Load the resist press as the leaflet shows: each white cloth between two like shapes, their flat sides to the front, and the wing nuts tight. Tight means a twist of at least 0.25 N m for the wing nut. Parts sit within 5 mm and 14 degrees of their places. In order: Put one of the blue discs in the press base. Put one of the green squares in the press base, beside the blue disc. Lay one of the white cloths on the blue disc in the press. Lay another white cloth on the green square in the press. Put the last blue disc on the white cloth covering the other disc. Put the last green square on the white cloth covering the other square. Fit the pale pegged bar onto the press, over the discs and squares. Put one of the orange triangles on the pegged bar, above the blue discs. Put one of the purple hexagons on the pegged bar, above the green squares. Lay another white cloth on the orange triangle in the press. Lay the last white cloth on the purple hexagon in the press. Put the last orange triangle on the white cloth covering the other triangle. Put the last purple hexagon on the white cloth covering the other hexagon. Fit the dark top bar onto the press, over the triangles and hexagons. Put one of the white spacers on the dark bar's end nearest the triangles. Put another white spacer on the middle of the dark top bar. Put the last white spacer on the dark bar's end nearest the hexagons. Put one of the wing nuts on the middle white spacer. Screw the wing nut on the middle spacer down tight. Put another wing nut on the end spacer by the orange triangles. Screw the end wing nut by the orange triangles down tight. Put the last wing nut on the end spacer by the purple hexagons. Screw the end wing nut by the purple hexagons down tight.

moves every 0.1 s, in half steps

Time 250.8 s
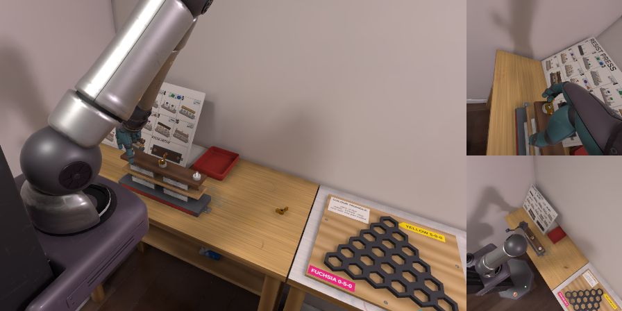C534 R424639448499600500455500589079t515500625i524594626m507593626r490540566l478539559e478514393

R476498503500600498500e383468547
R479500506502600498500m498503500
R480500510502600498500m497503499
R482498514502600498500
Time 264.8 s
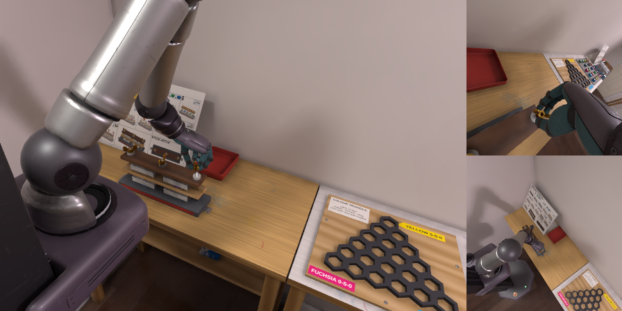C534 R480635431501600500598499518009t516532624i524556625m506557625r489543556l478542551e477509383

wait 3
R500498498
hold
R500500498
R500506498
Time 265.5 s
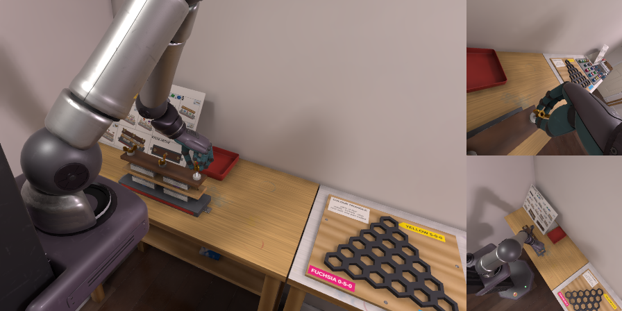C534 R481635431501600500598499518009t516532624i524556625m506557625r489543556l478542551e477509383

R502514498
R502518498
R502516498
R500510498
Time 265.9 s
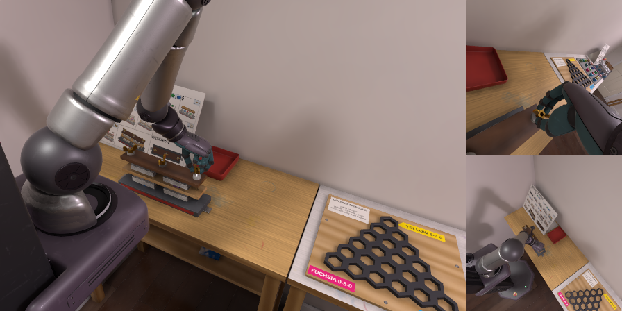C534 R481637431501600500598499518009t516532624i524556625m506557625r489543556l478542551e479510385

R500506498
hold
hold
hold
R500506498
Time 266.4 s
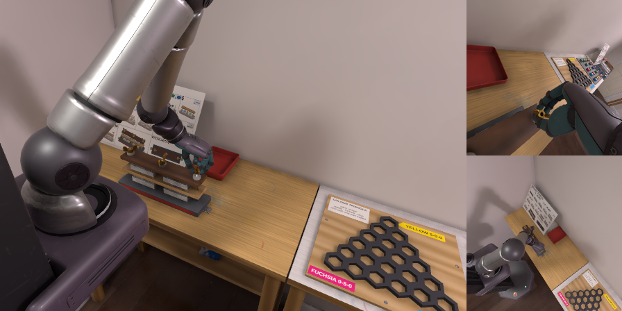C534 R481638431501600500598499518009t516532624i524556625m506557625r489543556l478542551e479511386

R500510498
R500512498
hold
hold
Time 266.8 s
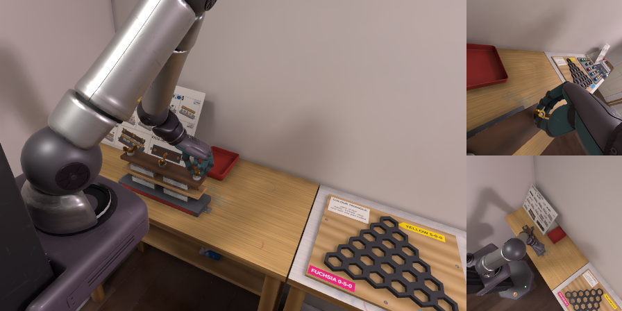C534 R481640431501600500598499518009t516533624i524556625m506557625r489543556l478542551e480512387

hold
R500500498t502508498i498495499m500497499
R500498498t501503500i499498500m500499500
Rt500499500i500501500m500501500
Rt500497500i501503500m500503500
Rt500495499i501505499m500505499
R504498499t500484499i500517499m500515499r500498504l501498503
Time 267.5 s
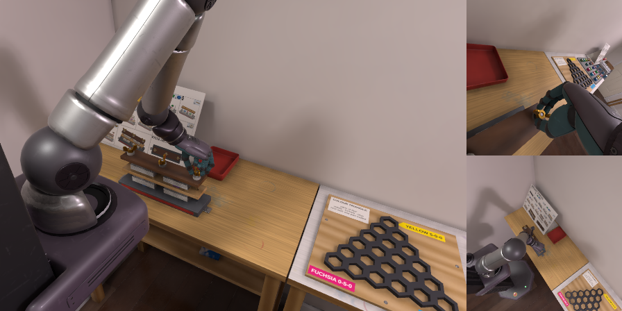C534 R481640431501600500598499518016t516529624i525559625m506561625r489543556l478542551e480512387

R524496506500500502500t500475500i500522500m500526500r500499504l500499503
R545494512t499474500i499530500m500528501r500498507l501498505
R549494519i499521500m500520500l500499503
R539496521r500500503
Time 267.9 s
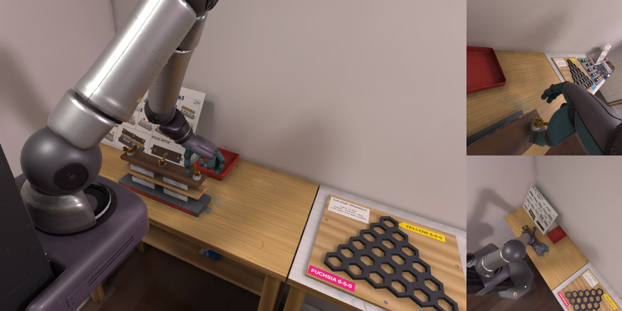C534 R486639433500600500598500518075t515501624i524591625m506591625r490540563l478540556e481512385

R530496527500496500500t500498500m500503500r500500502l500500502
R526498528500492500500r500500502
R527498523500490500500l501500502
R528498517500488500500r500500501
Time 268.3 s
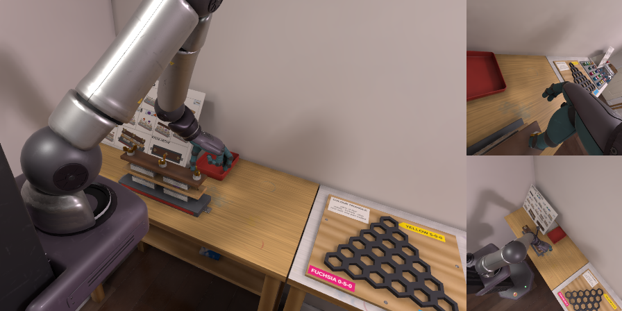C534 R490639437500600500598500520082t514497624i524594625m506594625r490540565l478539558e482513385

R528498509500488500500t502504501l501500501
R529498503500486500500
R525498493500486500500t501507501
R524498487502486498500t500508501
